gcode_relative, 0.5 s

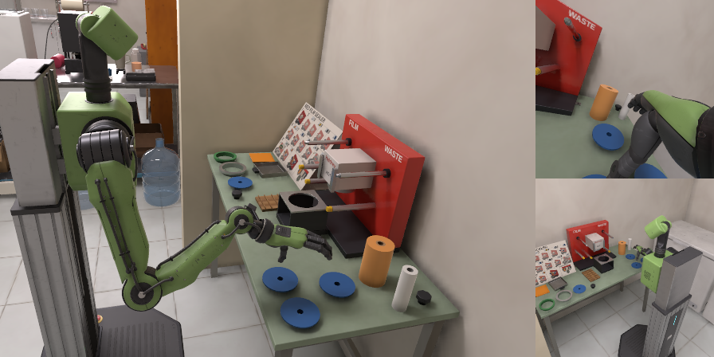R 566 -297 108, 50 0 -86, 78 -42 46, 96, tips 15 -25 116, 21 116 118, 4 118 119, -12 119 115. Base. Camera 176 -1098 775, 28 85 -44, 96 -27 8

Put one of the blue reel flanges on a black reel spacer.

G91 G1 X-54.5 Y6.8 Z-31.2 A-1.6 B21.8 C-4.6 S96.0
M100 (thumb) 0.0 -1.8 -0.3
M100 (index) -0.1 0.1 1.0
M100 (middle) 0.0 0.4 0.1
M100 (ring) 0.0 -1.0 -0.2
